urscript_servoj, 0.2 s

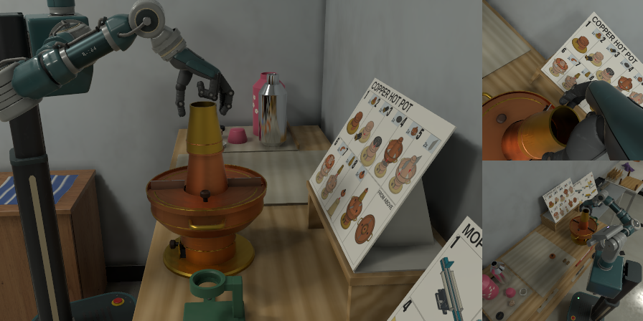R joints 106 125 -79 108 93 -80 -6, 261 -570 358, 0 1 -100, 98 -19 -1, 74, tips 15 3 124, 23 92 125, 7 91 125, -10 41 61, -22 40 56. Torso joints 740. Base. Camera -89 -1574 623, 38 86 -34, 91 -41 -1
servoj([1.8567, 2.1746, -1.3761, 1.8898, 1.6231, -1.3928, -0.1070])
rq_move(59)
set_thumb([0.015, 0.003, 0.124])
set_index([0.023, 0.092, 0.125])
set_middle([0.007, 0.091, 0.125])
set_ring([-0.010, 0.041, 0.061])
set_little([-0.022, 0.040, 0.056])
set_torso([0.740])
set_base([0.000, 0.000, 0.0000])

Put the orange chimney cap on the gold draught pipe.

servoj([1.8477, 2.1570, -1.3351, 1.8774, 1.6335, -1.4237, -0.0997])
rq_move(62)
set_thumb([0.015, 0.003, 0.125])
set_index([0.024, 0.091, 0.126])
set_middle([0.007, 0.090, 0.126])
set_ring([-0.010, 0.041, 0.063])
set_little([-0.021, 0.040, 0.058])
set_base([0.000, 0.000, 0.0003])
